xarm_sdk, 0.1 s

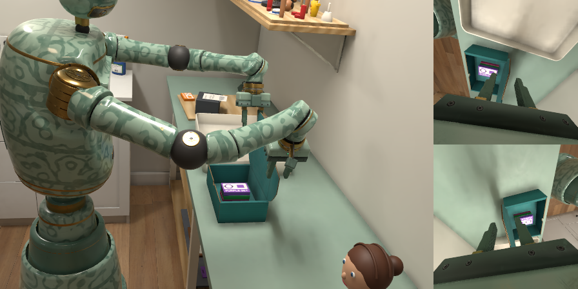R 617 -259 198, 0 32 -95, -100 2 1, 40. L 619 44 200, 0 -31 -95, 100 -1 0, 40. Base. Camera 204 -1236 784, 20 87 -44, 98 -18 10
right.set_servo_cartesian([616.8, -259.4, 198.1, 179.3, 18.5, -91.4])
right.set_gripper_position(306)
left.set_servo_cartesian([619.3, 44.4, 200.4, -179.8, 18.2, 89.7])
left.set_gripper_position(308)
base.move(0.0, 0.0, 0.0)

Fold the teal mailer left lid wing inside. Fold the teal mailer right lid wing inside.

right.set_servo_cartesian([616.7, -254.1, 181.4, 179.4, 18.6, -91.4])
left.set_servo_cartesian([619.7, 39.2, 183.7, -179.9, 18.2, 89.7])
base.move(0.0, -0.1, 0.0)
